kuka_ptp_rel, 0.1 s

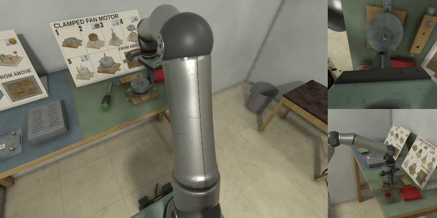R joints 18 27 6 87 -3 67 66, 574 -134 71, 0 0 -100, 98 21 0, 8. Torso joints 329. Base. Camera 2 112 539, 59 -33 -74, -48 -88 0

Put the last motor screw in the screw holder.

PTP_REL {A1 -0.04, A2 -0.70, A3 -0.05, A4 -1.26, A5 0.14, A6 1.91, A7 -0.12}
GRIP(0.0)
